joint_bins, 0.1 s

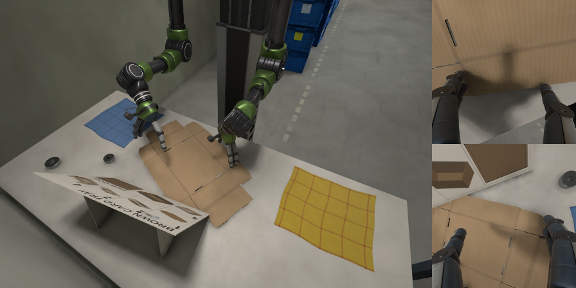R joints -13 1 103 44 -76 95, 537 -36 130, 35 14 -93, 2 -99 -14, 126, tips 0 -75 145, 12 73 147, -12 74 147. L joints 7 -11 103 33 -115 57, 352 199 25, 2 0 -100, -56 -83 -1, 126, tips 0 72 147, 12 -73 148, -12 -71 147. Torso joints 712. Base. Camera 818 469 693, -54 -37 -76, -55 83 -2

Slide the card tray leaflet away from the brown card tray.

126 135 115 129 132 126 255 128 128 128 128 128 128 128 128 128 129 127 131 129 128 129 255 128 129 128 128 128 128 128 128 128 128 128 128 128
